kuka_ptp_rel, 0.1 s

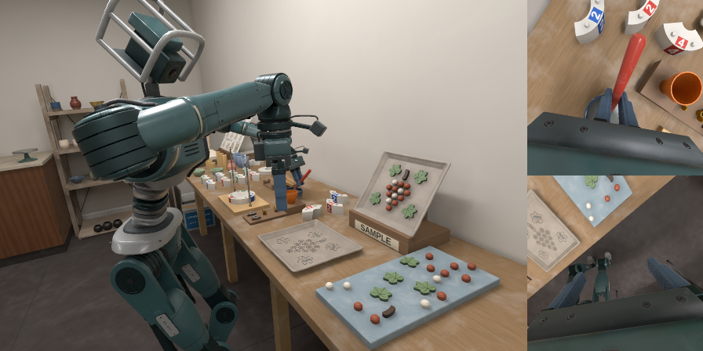R joints 117 73 -102 120 -76 98 -132, 363 -314 312, 0 0 -100, 0 -100 0, 110. L joints 68 74 -89 80 104 -53 -46, 481 458 86, 26 -25 -93, -70 -71 0, 13. Torso joints 431. Base. Camera 348 -926 528, -2 96 -27, 100 0 -8

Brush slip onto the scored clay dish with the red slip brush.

L: GRIP(0.0)
